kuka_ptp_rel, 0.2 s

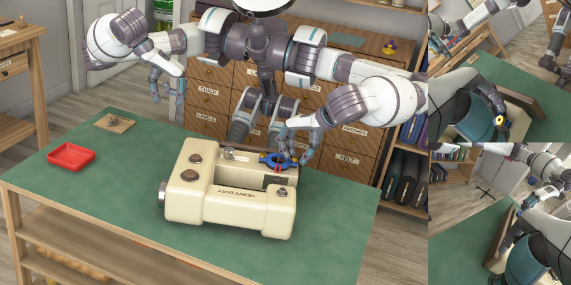R joints 121 38 -56 95 116 -95 -42, 690 -91 213, 1 0 -100, -27 96 0, 26, tips 21 26 153, 22 90 154, 9 54 93. L joints 142 64 -95 94 134 -89 -75, 673 327 140, 0 -2 -100, 31 95 -2, 26, tips 21 -34 153, 34 -81 154, 9 -81 154. Torso joints 278. Base. Camera 1873 537 874, -80 -31 -52, -41 91 8

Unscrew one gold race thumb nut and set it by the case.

R: PTP_REL {A1 0.07, A2 0.05, A3 0.06, A4 0.15, A5 0.04, A6 0.00, A7 0.12}
R: GRIP(26.4)
L: PTP_REL {A1 0.46, A2 -5.37, A3 -1.60, A4 -3.96, A5 0.88, A6 -12.14, A7 -17.54}
L: GRIP(26.5)
